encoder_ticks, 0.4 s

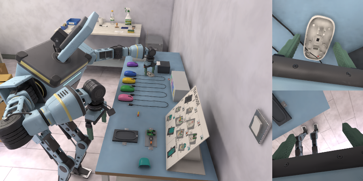R joints 135 51 -88 109 -74 101 -120, 464 -249 1052, 0 0 -100, 0 -100 0, 110. L joints 89 71 -57 38 80 -86 112, 425 757 838, 0 0 -100, 54 84 0, 78. Torso joints 391. Base. Camera 835 -833 1699, -27 80 -54, 94 34 3
3587,2632,1052,3291,1202,3200,679,110,3060,2853,1404,2482,2957,1064,3324,78,391,0,0,2048

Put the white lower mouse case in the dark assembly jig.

3587,2632,1052,3291,1202,3200,679,110,3059,2854,1404,2485,2958,1065,3325,55,391,0,0,2048
